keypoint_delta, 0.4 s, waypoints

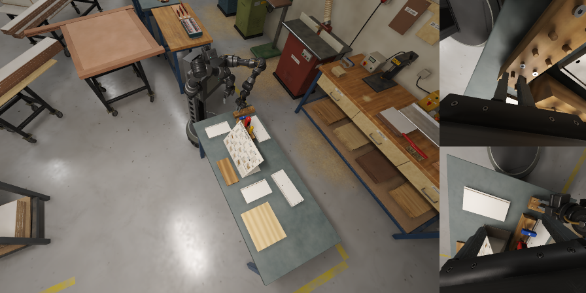R 124 1250 1173, 0 100 0, 58 0 81, 110. L 243 1507 1249, -23 94 -24, 71 0 -70, 18. Base. Camera 1575, 3 88 48, 100 -4 0

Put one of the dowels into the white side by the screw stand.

R500500500 L500507500
